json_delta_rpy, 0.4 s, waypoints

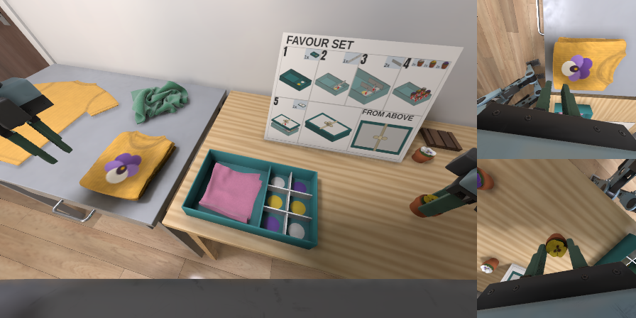R 348 -380 115, 0 0 -100, -53 85 0, 40. L 428 357 171, -7 -15 -99, 90 -43 0, 20. Base. Head 0 53. Camera 215 0 434, 60 0 -80, 0 -100 0

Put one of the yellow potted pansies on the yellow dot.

{"right": {"position": {"x": 34.9, "y": 143.7, "z": 0.4}, "rotation": {"roll": 0.2, "pitch": 0.1, "yaw": -1.1}, "grip": 0.28}, "left": {"position": {"x": -0.1, "y": 0.1, "z": 0.0}, "rotation": {"roll": -0.1, "pitch": 0.0, "yaw": 0.0}}, "base": {"forward": 0.0, "left": -0.2, "turn_left": 0.0}}
